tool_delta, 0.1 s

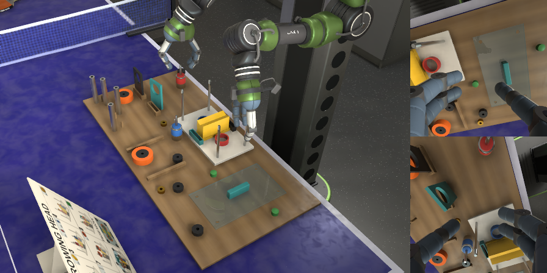R -62 725 1161, 1 100 -1, 96 0 27, 49, tips 0 -33 145, 12 33 146, -12 33 146. L 118 730 862, 1 100 0, 22 -1 -98, 42, tips 0 30 146, 12 -29 147, -12 -29 147. Base. Camera 901, 1 66 75, 100 -2 0

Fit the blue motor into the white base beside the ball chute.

R569475497501501514493t500503501i500496500m500496500 L457450506501499526500t500500500i500500500m500500500 B500500500
